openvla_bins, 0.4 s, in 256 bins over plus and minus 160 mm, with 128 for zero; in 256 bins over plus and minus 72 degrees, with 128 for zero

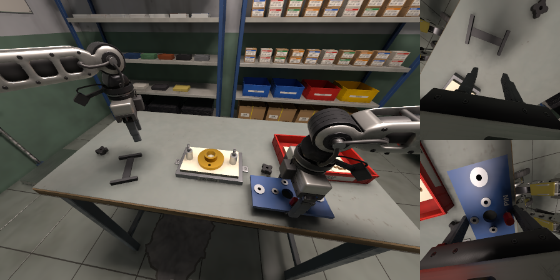R 210 142 377, 0 77 64, -14 64 -76, 95. L -236 -26 453, 0 76 64, -35 -60 71, 52. Base. Head 1 40. Camera 399, 0 -76 -64

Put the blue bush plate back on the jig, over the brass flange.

116 92 107 128 128 128 195 77 123 134 128 65 75 121 128 128 128 128 128
